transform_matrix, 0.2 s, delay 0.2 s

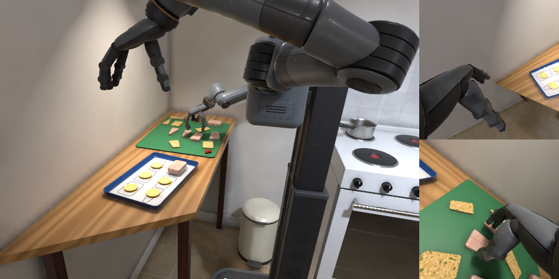R 376 -402 76, -1 1 -100, 99 -14 -1, 62, tips 17 7 124, 27 85 125, 6 86 125, -13 40 67. L 360 365 465, -1 0 -100, -100 0 1, 96, tips 17 13 122, 29 -106 123, 6 -107 125, -18 -107 121. Base. Camera 127 940 603, 12 -91 -40, -99 -15 5
right matrix: 0.140 0.990 -0.007 0.376 0.990 -0.140 0.011 -0.402 0.010 -0.008 -1.000 0.076; gripper: 0.062; thumb: 0.017 0.007 0.124; index: 0.027 0.085 0.125; middle: 0.006 0.086 0.125; ring: -0.013 0.040 0.067
left matrix: -0.001 -1.000 -0.007 0.360 -1.000 0.001 0.002 0.365 -0.002 0.007 -1.000 0.465; gripper: 0.096; thumb: 0.017 0.013 0.122; index: 0.029 -0.106 0.123; middle: 0.006 -0.107 0.125; ring: -0.018 -0.107 0.121
base: 0.000 0.000 0.000

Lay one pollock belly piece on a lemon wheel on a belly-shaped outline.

right matrix: 0.143 0.990 -0.008 0.375 0.990 -0.143 0.007 -0.410 0.006 -0.009 -1.000 0.071; index: 0.028 0.086 0.125; ring: -0.013 0.041 0.066
left matrix: 0.001 -1.000 -0.006 0.360 -1.000 -0.001 0.005 0.365 -0.005 0.006 -1.000 0.465
